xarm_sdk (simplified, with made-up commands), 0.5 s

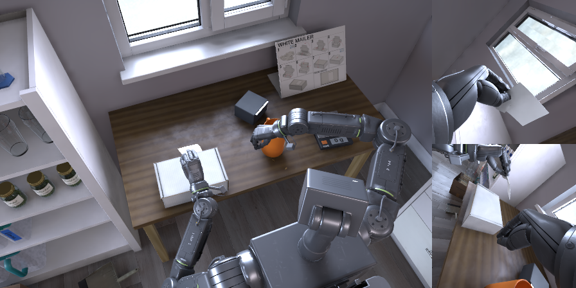R 508 -68 203, 8 15 -99, 49 86 17, 0, tips 12 35 104, 18 43 105, 4 41 105, -10 43 102, -23 44 92. L 533 180 260, 96 -3 -28, -28 -3 -96, 0, tips 12 -35 104, 19 -42 105, 5 -44 106, -10 -37 100, -23 -40 92. Base. Camera -130 292 1261, 55 -17 -82, -34 -94 -3
right.set_servo_cartesian([507.6, -67.8, 203.4, 170.3, -0.3, 150.3])
right.set_gripper_position(0)
right.move_thumb(12.3, 35.1, 103.9)
right.move_index(17.8, 42.7, 105.5)
right.move_middle(3.7, 41.3, 104.9)
right.move_ring(-10.1, 42.6, 102.3)
right.move_little(-23.5, 44.1, 91.7)
left.set_servo_cartesian([533.1, 179.8, 259.8, -106.1, -2.2, -91.4])
left.set_gripper_position(0)
left.move_thumb(12.4, -35.2, 103.6)
left.move_index(19.3, -42.2, 105.3)
left.move_middle(4.7, -43.7, 105.8)
left.move_ring(-10.1, -36.9, 100.5)
left.move_little(-22.7, -40.2, 92.1)
base.move(0.0, 0.0, 0.0)

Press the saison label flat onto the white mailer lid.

right.set_servo_cartesian([508.3, -70.3, 202.8, 170.1, -0.4, 150.3])
right.set_gripper_position(4)
right.move_thumb(13.0, 38.7, 102.7)
right.move_index(17.3, 39.8, 104.4)
right.move_middle(3.4, 40.2, 104.3)
right.move_ring(-10.1, 43.3, 102.3)
right.move_little(-23.4, 44.3, 91.7)
left.set_servo_cartesian([533.8, 177.1, 260.0, -106.1, -2.0, -91.3])
left.move_thumb(14.1, -52.2, 95.7)
left.move_index(16.8, -31.3, 100.1)
left.move_middle(4.3, -35.8, 101.6)
left.move_little(-22.6, -40.1, 92.1)
base.move(0.5, -1.2, 0.0)
